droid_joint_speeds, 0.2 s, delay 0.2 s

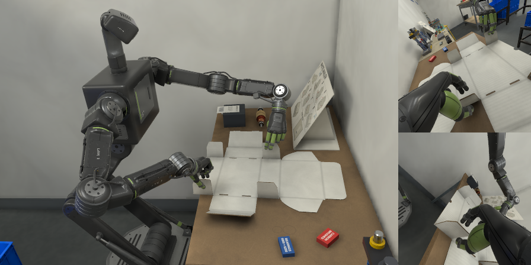R joints 34 70 -59 129 87 -37 -53, 332 -141 74, 26 20 -94, -2 98 20, 36, tips 15 22 124, 24 72 126, 6 72 126, -10 40 66, -22 39 60. L joints 68 20 -59 43 98 -87 -68, 558 131 74, -21 -1 -98, -3 100 0, 36, tips 15 -22 125, 23 -72 126, 6 -72 125, -10 -40 66, -22 -39 60. Torso joints 387. Base. Camera 627 -1203 884, -23 85 -48, 97 20 -11

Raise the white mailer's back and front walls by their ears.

[0.01, -0.01, 0.00, 0.00, 0.00, -0.02, 0.02, 0.74, 0.002, 0.026, -0.002, 0.000, -0.035, 0.000, 0.000, -0.031, 0.000, 0.000, 0.000, 0.000, 0.000, 0.000, 0.000, 0.00, 0.00, 0.00, 0.00, 0.00, 0.00, 0.00, 0.74, -0.001, -0.030, -0.002, 0.000, 0.031, 0.000, 0.000, 0.026, 0.000, 0.000, 0.000, 0.000, 0.000, 0.000, 0.000, 0.000, 0.000, 0.000, 0.00]
